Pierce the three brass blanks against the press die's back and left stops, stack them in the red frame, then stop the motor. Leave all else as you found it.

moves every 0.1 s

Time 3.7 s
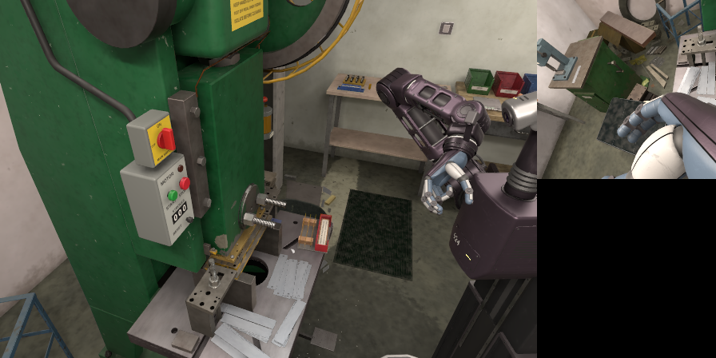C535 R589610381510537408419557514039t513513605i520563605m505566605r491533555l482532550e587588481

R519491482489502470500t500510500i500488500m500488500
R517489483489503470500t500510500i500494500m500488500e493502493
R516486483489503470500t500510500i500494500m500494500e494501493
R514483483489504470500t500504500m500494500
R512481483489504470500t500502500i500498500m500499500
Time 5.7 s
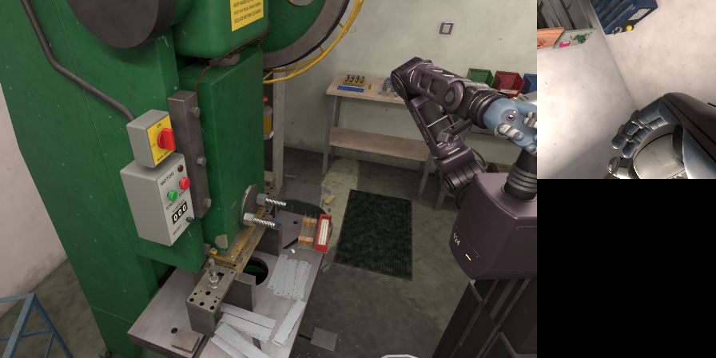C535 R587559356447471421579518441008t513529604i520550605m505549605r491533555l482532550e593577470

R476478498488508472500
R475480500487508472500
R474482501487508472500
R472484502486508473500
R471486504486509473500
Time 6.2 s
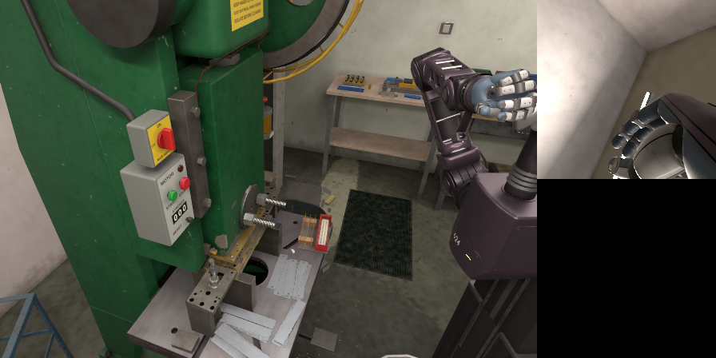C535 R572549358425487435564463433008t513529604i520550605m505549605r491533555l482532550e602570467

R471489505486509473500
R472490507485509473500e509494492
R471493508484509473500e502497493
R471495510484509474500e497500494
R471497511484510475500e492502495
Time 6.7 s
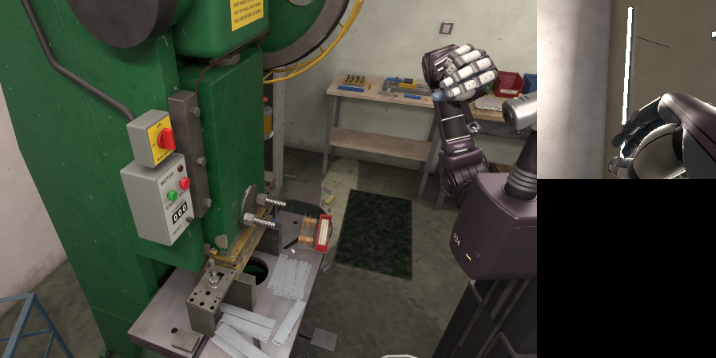C535 R556545363415511449524421443008t513529604i520550605m505549605r491533555l482532550e606568463

R472500512484511475500e487504496
R474502513483511475500e482506496
R476505513483511476500e481508496
R480506512486510479500e487506496
R486505510489508484500e496502496
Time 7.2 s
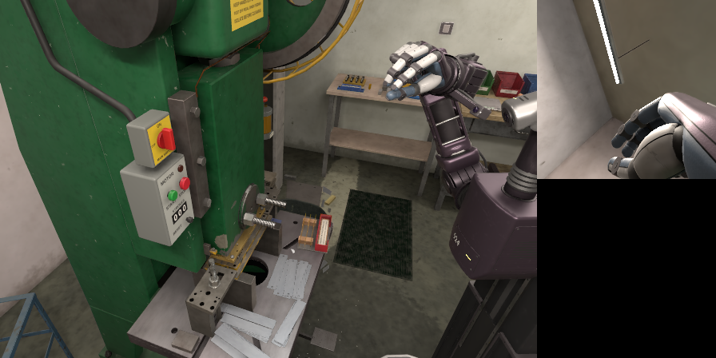C535 R542547371416535459476408469008t513529604i520550605m505549605r491533555l482532550e598571461

R491503507491506489500e500499497
R494502505494505492500
R497502503496503495500
R499501500
hold
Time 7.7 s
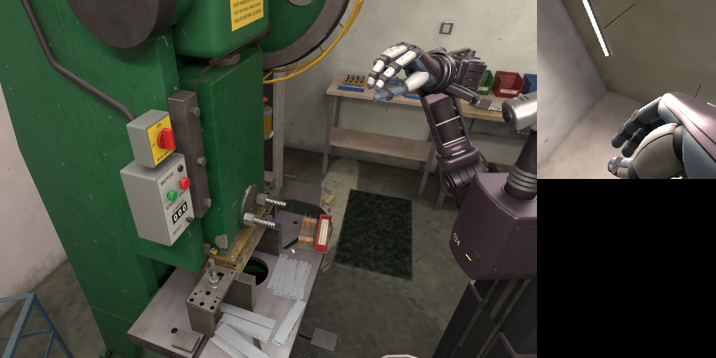C535 R539549375418542461462409482008t513529604i520550605m505549605r491533555l482532550e597570460

R500500498
hold
hold
hold
R501500497
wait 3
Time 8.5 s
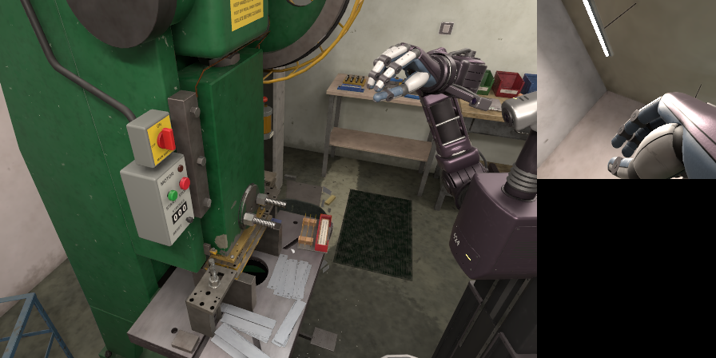C535 R539549374418542461462409482008t513529604i520550605m505549605r491533555l482532550e597570460

R501500498
R501502498
R501506498e500506499
R500510499e501511499
R500514499e501515499
R501517499e500518499
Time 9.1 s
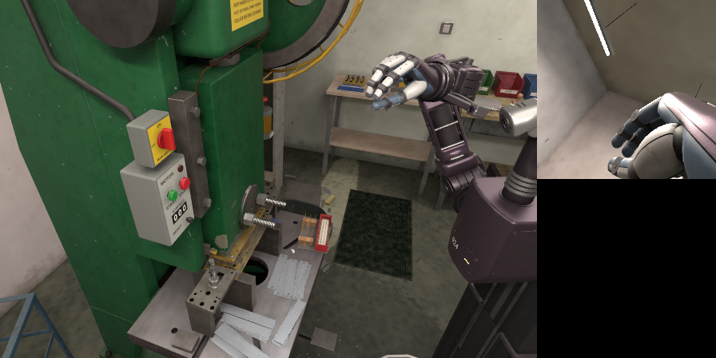C535 R539553374418542461462409482008t513529604i520550605m505549605r491533555l482532550e598574460

R501521498e499521500
R500524498e499522501
R500527498e498522501
R500523499e499521501
R501520499e500520500
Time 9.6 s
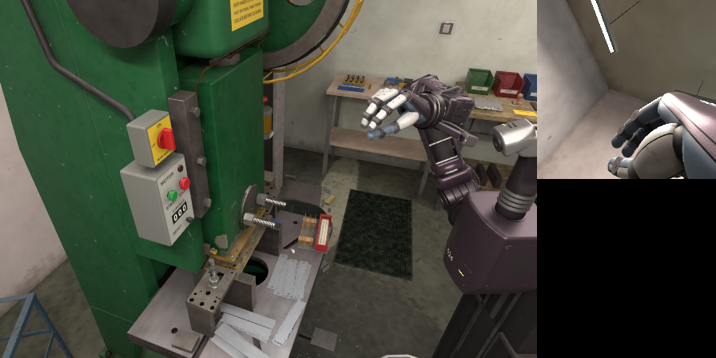C535 R539566374418542461462409482008t513529604i520550605m505549605r491533555l482532550e597586460

R501519499e501520500
R501520499e500520500
R501519498e500520499
R500521498e500521499
R500522498e500521500
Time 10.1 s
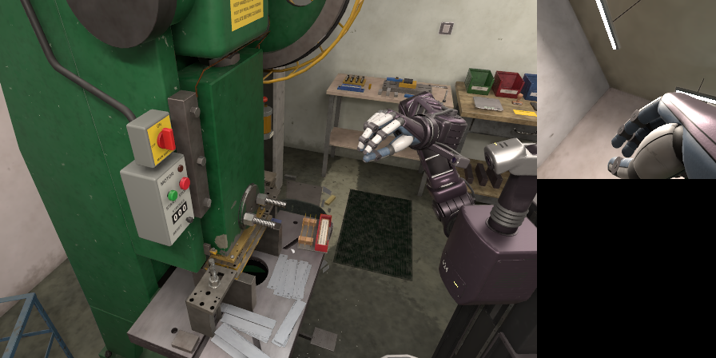C535 R539577374418542461462409482008t513529604i520550605m505549605r491533555l482532550e597597460

R501520499e500520500
R501519499e500520500
R501521499e500521500
R500521498e500521500
R500520499e500520499
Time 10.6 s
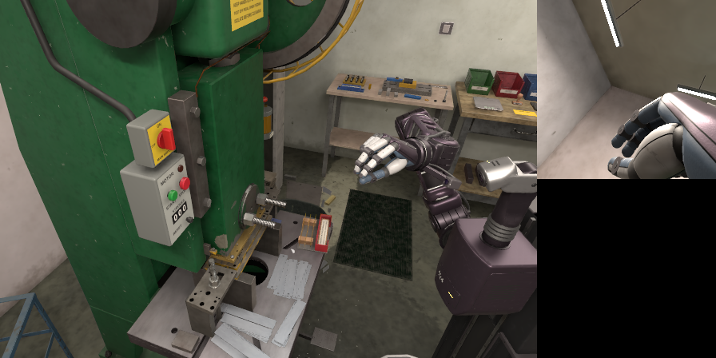C535 R539588374418542461462409482008t513529604i520550605m505549605r491533555l482532550e597608460

R500521499e500521500
R501520499e500521500
R501521498e500521500
R501520498e500521499
R500521498e500521499
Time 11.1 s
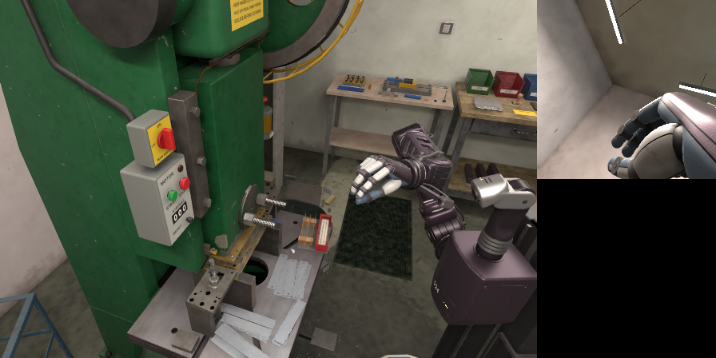C535 R539599374418542461462409482008t513529604i520550605m505549605r491533555l482532550e597620460

R500521499e500521500
R501521499e500520500
R501520499e500520500
R500519499e500520499
R500520498e500521499
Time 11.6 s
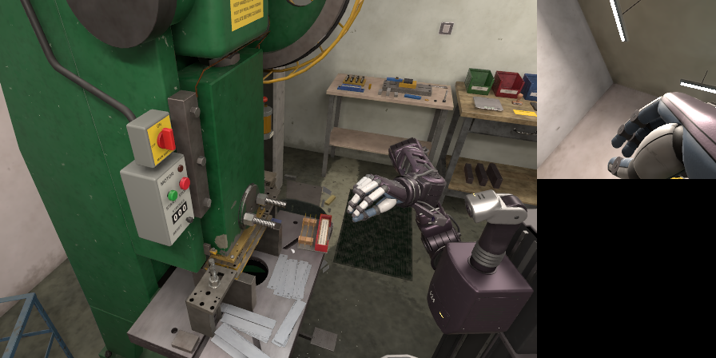C535 R539610374418542461462409482008t513529604i520550605m505549605r491533555l482532550e597631460

R501521498e500521499
R501522499e500521500
R500521499e500521500
R500520499e500521499
R501518498e501521498
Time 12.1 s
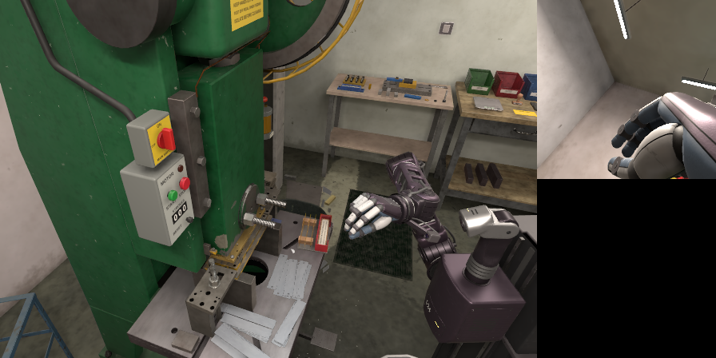C535 R539622374418542461462409482008t513529604i520550605m505549605r491533555l482532550e597642460

R501513499e502518498
R501509499e501512499
R500505499e500505500
R500502498
hold
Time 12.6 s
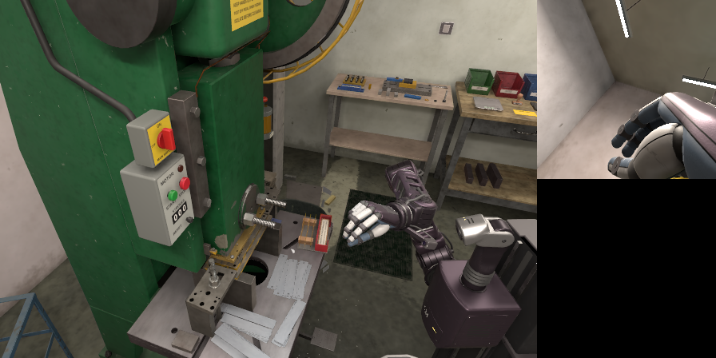C535 R539626374418542461462409482008t513529604i520550605m505549605r491533555l482532550e598648460

hold
hold
B502501497
B510503488
B522507473
R496502498500500499500 B535510458
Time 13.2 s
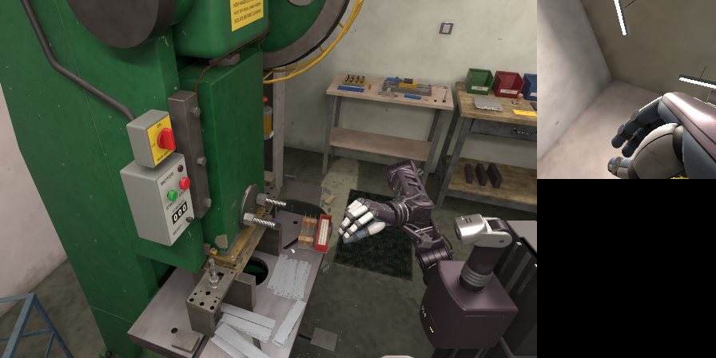C535 R535625377417541464462409483008t513529604i520550605m505549605r491533555l482532550e595648460

B545513446
B553514437
B558515430
B559516428
B558516430
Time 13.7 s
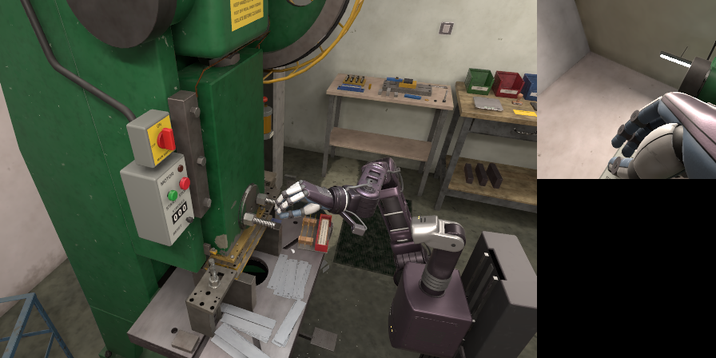C535 R502626399411542484458409493008t513529604i520550605m505549605r491533555l482532550e582648465

B556515433
B549513441
B540511452
B529508464
B517505478
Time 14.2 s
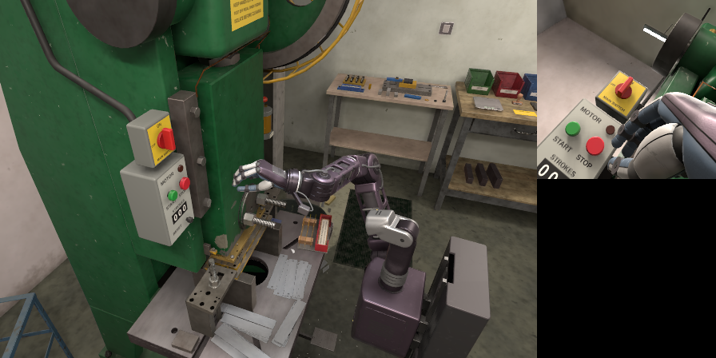C535 R479626424410543503457410502008t513529604i520550605m505549605r491533555l482532550e571648472

hold
hold
hold
hold
hold
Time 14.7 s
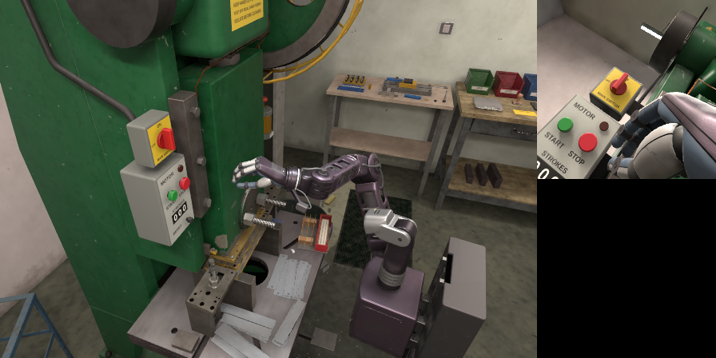C535 R479626425409542504458409502008t513529604i520550605m505549605r491533555l482532550e571648473

hold
hold
R492501491500501501500
R483502483
R475503476501502502500
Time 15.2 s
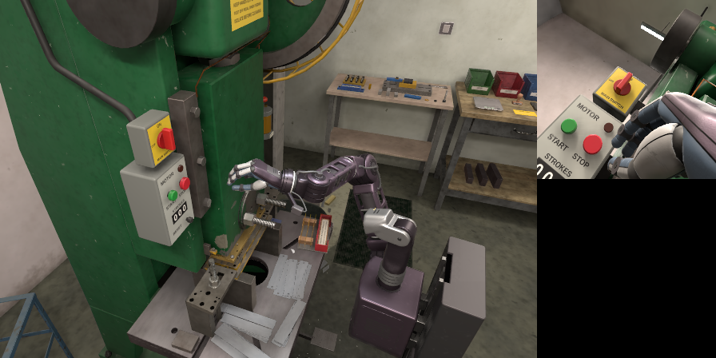C535 R475626422409542504458409503008t513529604i520550605m505549605r491533555l482532550e567648469

R471503473501503503500e475501470
R468503473500503504500e473503467
R466503475500503505500
R465503481501504505500e466514472
R465503487501504505500e464521477
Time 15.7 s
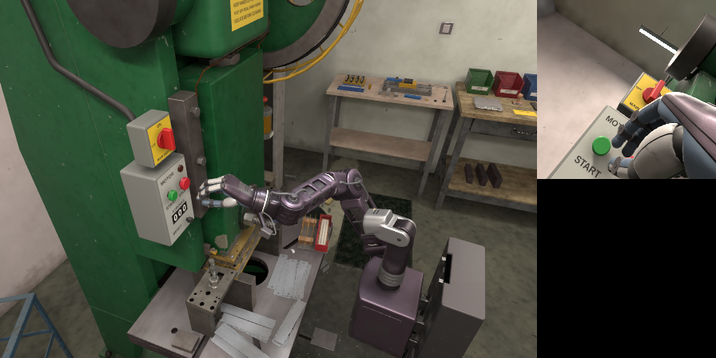C535 R458628410407535511465406504008t513529604i520550605m505549605r491533555l482532550e552651453

R470502495500503504500e470521484
R477501501500502504500e480515490
R484500505e488509494
R488500505e492506496
R488499505
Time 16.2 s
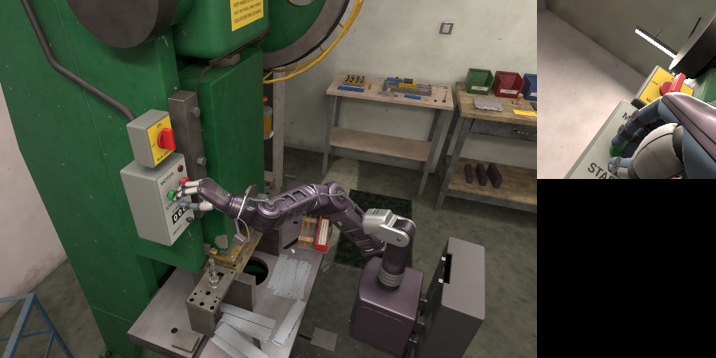C535 R446628410406531514470405505006t513529604i520550605m505547604r491533555l482532550e541658447

R486501505m500503501
R488502505
R490503505500501499500i500503501m501507503
Rm501509504
Ri500505502m501510505
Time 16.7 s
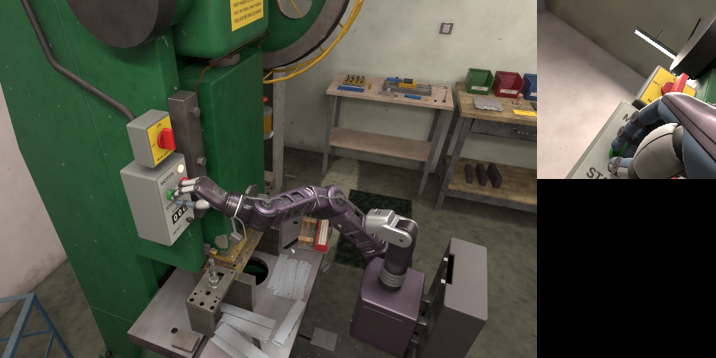C535 R444627410406530514470405504003t513529604i520546604m505544602r491533555l482532550e540659446

Ri500506502m501511505
Rm501512506
Ri500507502m501513506
Ri501507502m501514506
R491504505i501508502m501515506
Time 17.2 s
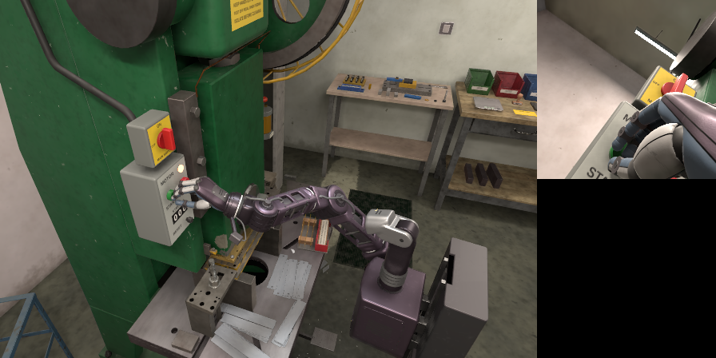C535 R444627410406530514470405504004t513529604i519547604m505545603r491533555l482532550e540659446

R494504504500500498500m501516506
R504503503500498494500i501508502m501517506
R517502503500496489500i501507502m501517506
R532502508500495485500
R545502514501494483500i500497500m500509503
